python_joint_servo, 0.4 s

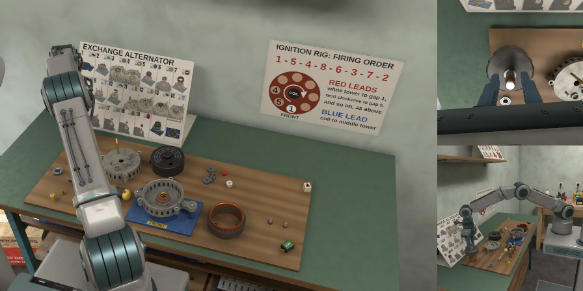R joints -40 57 -9 56 8 68 27, 607 399 140, 0 0 -100, 9 -100 0, 34. Torso joints 590. Base. Camera -416 -314 1087, 73 17 -67, 26 -96 4
arm.servo_j([-0.698, 1.003, -0.152, 0.969, 0.139, 1.180, 0.468])
arm.gripper.move(0.034)
torso.move(0.590)
base.move(0.000, 0.000, 0.000)

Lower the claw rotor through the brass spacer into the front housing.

arm.servo_j([-0.698, 1.001, -0.152, 0.962, 0.138, 1.191, 0.469])
arm.gripper.move(0.007)
